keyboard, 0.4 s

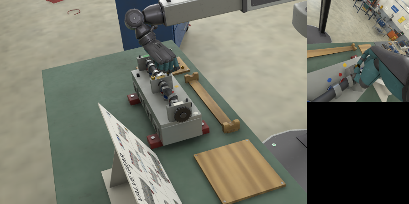R -29 698 1237, 0 100 0, 79 0 -62, 0, tips 18 36 104, 19 59 104, 7 32 70, -8 28 65, -17 31 57. Base. Camera 850, -6 55 83, 99 12 0

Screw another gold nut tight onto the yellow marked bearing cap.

> f6 w1
